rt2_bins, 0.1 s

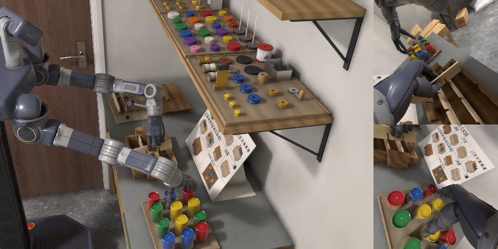R 568 -444 947, 0 0 -100, 73 68 0, 96, tips 15 -12 123, 21 106 124, 4 106 125, -13 107 122, -28 104 102. L 531 -115 926, 0 -5 -100, 15 99 -5, 0, tips 16 -43 123, 21 -58 124, 4 -55 122, -10 -40 66, -21 -39 60. Base. Camera 269 -1533 2026, 23 80 -56, 97 -24 5

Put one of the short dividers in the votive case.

0 128 128 128 128 128 128 0 128 128 128 128 128 128 128 128 128 128 128 128 128 128 128 128 128 129 128 128 128 255 128 128 128 128 128 128 128 128 128 128 128 128 128 128 128 128 128 128
